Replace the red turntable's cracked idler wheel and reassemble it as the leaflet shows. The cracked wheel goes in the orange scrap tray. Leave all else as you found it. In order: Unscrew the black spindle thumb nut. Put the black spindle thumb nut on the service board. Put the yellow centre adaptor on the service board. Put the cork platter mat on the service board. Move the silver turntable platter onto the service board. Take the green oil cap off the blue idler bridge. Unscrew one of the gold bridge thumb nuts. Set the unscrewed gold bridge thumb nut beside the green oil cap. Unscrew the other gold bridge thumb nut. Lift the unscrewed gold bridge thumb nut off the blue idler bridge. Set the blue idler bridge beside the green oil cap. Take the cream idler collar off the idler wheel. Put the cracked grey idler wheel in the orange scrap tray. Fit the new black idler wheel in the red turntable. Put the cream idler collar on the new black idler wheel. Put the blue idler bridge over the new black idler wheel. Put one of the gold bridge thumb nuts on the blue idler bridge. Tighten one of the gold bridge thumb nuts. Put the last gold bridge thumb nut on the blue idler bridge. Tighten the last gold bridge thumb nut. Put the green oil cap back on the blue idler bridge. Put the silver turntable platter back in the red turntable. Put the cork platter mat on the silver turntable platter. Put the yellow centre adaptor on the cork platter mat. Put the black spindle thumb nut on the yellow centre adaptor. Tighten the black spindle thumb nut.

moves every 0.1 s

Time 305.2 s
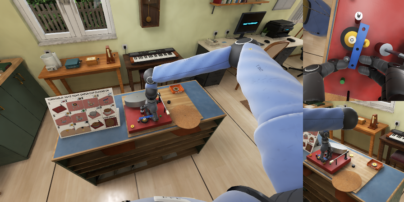C547 R498690387500600500452500588025t500475659i515523660m485523661e595560371 E493546

Rt500507500i500495500m500494499
hold
Ri500495500m500494500
Rt500499499i500500499m500495500
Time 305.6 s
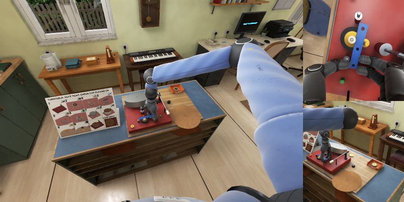C547 R498690388500600500452500588017t500480660i515522661m485518660e595560371 E493546

Rt500499499i500498499m500500499
Rt500502498i500497498m500499499
Rt500505498i500495498m500499499
Rt500505498m500498499
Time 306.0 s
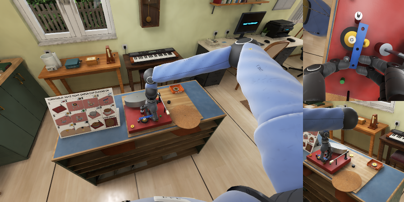C547 R498690387500600500452500588017t500480658i515521660m485517660e595560371 E493546

Ri500495498m500497499
hold
Rt500504498
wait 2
R499497499
R499495499
R499492499
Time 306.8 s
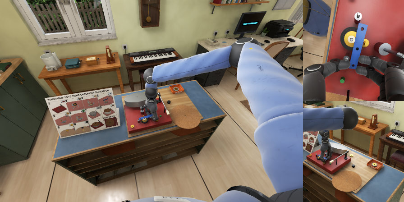C547 R498689388500600500452500588016t500480658i515521660m485517660e595559371 E493546

R499490499
R499488499
R500488498e501492500
R500487498
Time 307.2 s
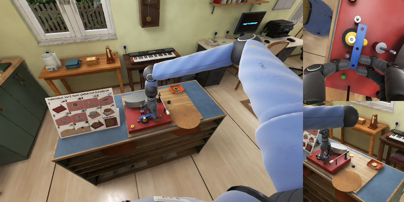C547 R498685387500600500452500588016t500480658i515521661m485517660e596557371 E493546

R499487499
R499489499
R499491499
R499494499
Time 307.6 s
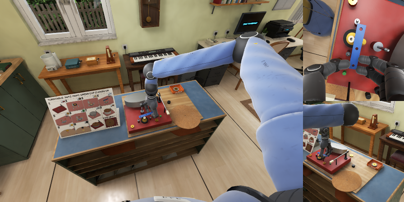C547 R498682388500600500452500588016t500480658i515521660m485517660e596554371 E493546

hold
hold
hold
R498498496501501501500
R497498493501503502500
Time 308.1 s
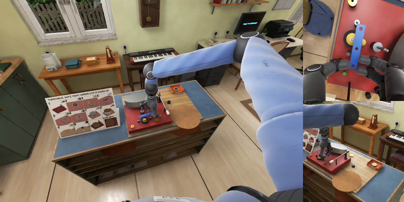C547 R498681387499600501453499588016t500480658i515521660m485517660e597554371 E493546

R496498490501505503500
R495499489501507504500
R495501489501505503500
R495502490501503502500
